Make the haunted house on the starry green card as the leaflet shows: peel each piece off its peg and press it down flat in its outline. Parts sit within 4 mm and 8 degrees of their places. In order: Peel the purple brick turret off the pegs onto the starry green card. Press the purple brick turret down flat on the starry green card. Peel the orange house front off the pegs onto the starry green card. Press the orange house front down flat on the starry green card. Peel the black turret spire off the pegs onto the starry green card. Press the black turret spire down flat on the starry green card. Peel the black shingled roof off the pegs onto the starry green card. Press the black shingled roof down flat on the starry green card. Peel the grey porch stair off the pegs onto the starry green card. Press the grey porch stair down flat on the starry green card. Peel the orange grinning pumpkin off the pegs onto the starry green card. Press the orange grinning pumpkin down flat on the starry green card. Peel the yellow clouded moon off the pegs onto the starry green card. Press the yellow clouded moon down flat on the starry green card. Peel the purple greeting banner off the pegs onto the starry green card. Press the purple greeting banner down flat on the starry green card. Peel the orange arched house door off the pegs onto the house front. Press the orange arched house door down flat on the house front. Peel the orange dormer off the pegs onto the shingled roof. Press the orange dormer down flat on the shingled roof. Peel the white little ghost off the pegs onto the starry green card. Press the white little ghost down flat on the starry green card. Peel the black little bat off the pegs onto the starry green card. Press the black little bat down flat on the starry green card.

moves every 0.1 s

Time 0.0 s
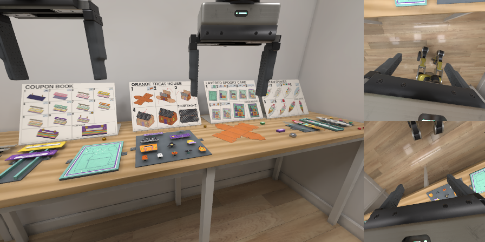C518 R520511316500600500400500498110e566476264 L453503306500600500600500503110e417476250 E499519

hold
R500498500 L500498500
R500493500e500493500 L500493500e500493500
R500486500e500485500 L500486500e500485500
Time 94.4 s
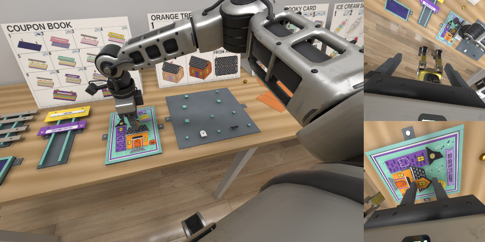C548 R459596331500600500475500597041e528520329 L423492281500600500589500547110e415465215 E473548

R500512500
R500512500
R500508500
R501505500
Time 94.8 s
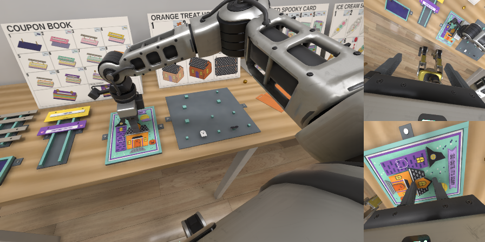C548 R459600331500600500475500597041e528523329 L423492281500600500589500547110e415465215 E473548

R501503500500500500510
R500501500500500500506
hold
R500500500
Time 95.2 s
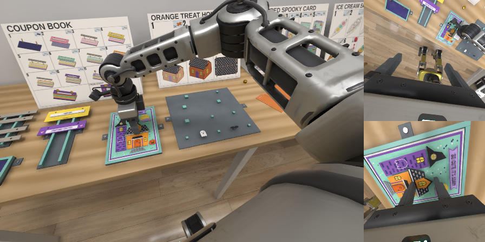C548 R459601331500600500475500597047e528523329 L423492281500600500589500547110e415465215 E473548

hold
R500496500
R500493500
R500494498
R501497497
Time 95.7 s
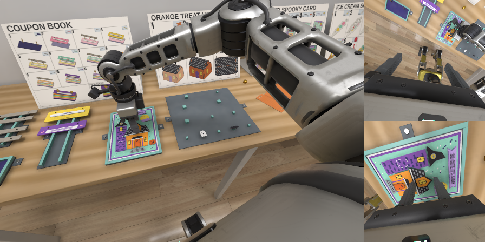C548 R459599331500600500475500597047e528522329 L423492281500600500589500547110e415465215 E473548

R501498498
hold
hold
R500500500500500500460
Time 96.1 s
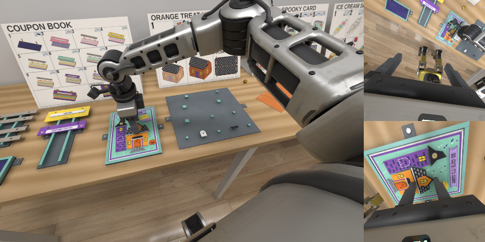C548 R459598330500600500475500597047e528522329 L423492281500600500589500547110e415465215 E473548

R500500500500500500460
R500500500500500500473
hold
R500501500
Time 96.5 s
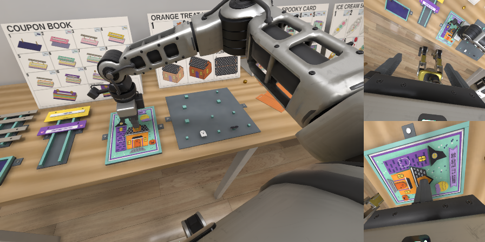C548 R459598330500600500475500597000e528522329 L423492281500600500589500547110e415465215 E473548

R500504500
R500506500
R500506500
R500505500
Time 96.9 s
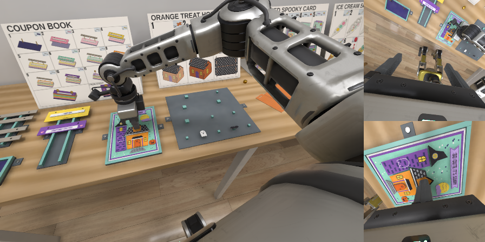C548 R459600330500600500475500597000e528523329 L423492281500600500589500547110e415465215 E473548

hold
hold
hold
R500499500
R501494499
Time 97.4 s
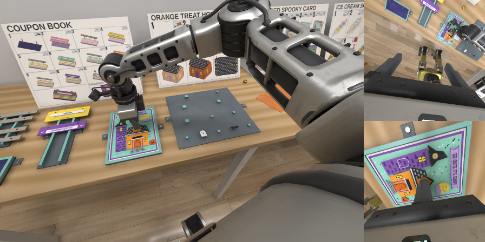C548 R459600330500600500475500597000e528523329 L423492281500600500589500547110e415465215 E473548

R508489499
R517488498500501500536
R529488497e529484503
R540489495e538484503
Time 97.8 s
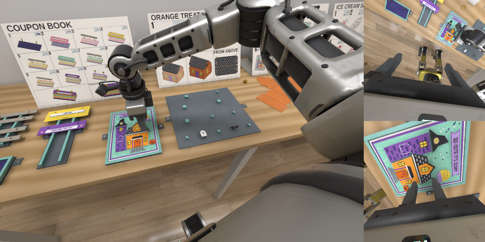C548 R467595329500600500476500597036e535518330 L423492281500600500588500547110e415465215 E473548

R547491494
R549494494
R550496494
R551498494
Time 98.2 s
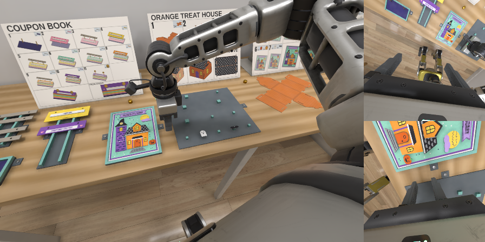C548 R490592326499600500476500597036e556515330 L423492281500600500589500547110e415465215 E473548

R551500494
R550501494
R546502494500501499500
R540504495
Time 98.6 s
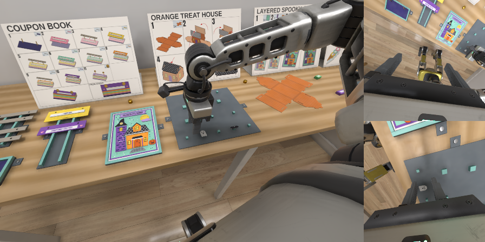C548 R511593324500600500477500597036e578517325 L423492281500600500589500547110e415465215 E473548

R529505496e527504487
R519505497
R509503499
R503501500
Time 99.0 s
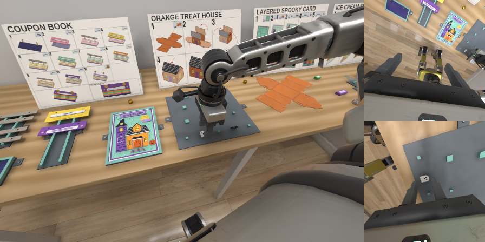C548 R518595323500600500477500597036e587519320 L423493281500600500589500547110e415465214 E473548

hold
hold
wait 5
R499507500500499500500
R499513501500498500500
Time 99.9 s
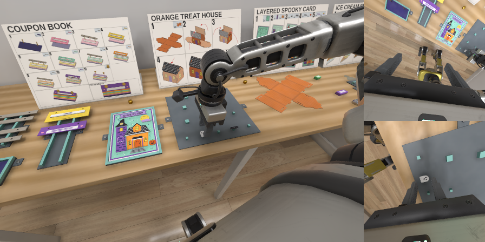C548 R518596323500600500476500597036e586519321 L423492281500600500589500547110e415465214 E473548

R499514500
R500510500
R500505500
R500502500
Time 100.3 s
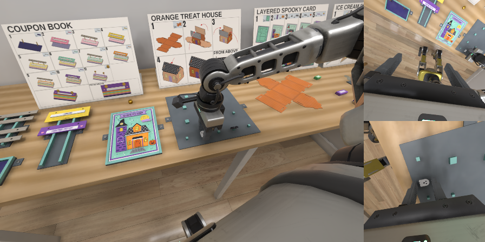C548 R518600323500600500475500597036e585521322 L423492281500600500589500547110e415465214 E473548

hold
hold
R500500500500500501464
hold
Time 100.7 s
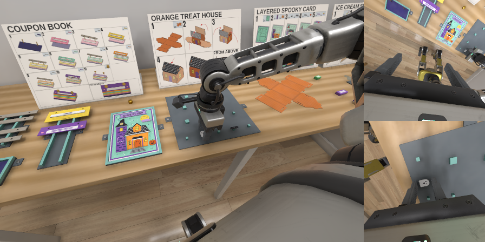C548 R518600323500600500475500597036e586521322 L423492281500600500589500547110e415465214 E473548

R500500500500500500500
hold
hold
hold
R500499500
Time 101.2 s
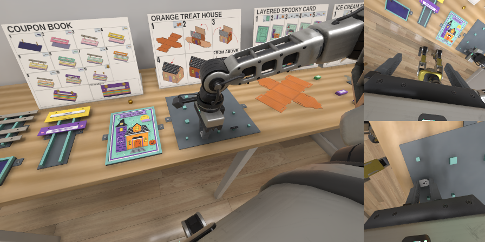C548 R518600323500600500475500597024e586521322 L423492281500600500589500547110e415465214 E473548

R500496500
R499492500
R492491499
R482491498
